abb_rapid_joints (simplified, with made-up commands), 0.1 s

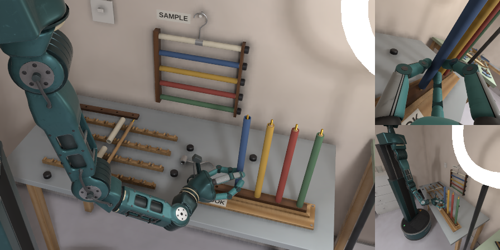R joints 11 3 55 110 -63 -37, 555 41 823, 100 9 0, 9 -100 -1, 22, tips 0 -21 155, 15 9 152, -16 9 153. Torso joints 694. Base. Camera 139 -746 1759, 23 73 -64, 96 -29 2
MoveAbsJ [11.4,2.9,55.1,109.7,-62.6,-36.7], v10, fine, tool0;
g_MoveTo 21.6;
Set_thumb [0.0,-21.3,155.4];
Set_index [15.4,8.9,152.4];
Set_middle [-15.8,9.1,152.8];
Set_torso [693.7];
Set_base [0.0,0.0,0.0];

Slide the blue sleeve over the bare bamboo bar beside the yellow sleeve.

MoveAbsJ [11.4,4.2,51.3,110.6,-63.3,-39.0], v200, fine, tool0;
g_MoveTo 6.6;
Set_thumb [0.0,-5.1,148.4];
Set_index [8.1,4.9,149.3];
Set_middle [-8.8,4.7,149.9];
Set_base [0.1,0.0,0.0];
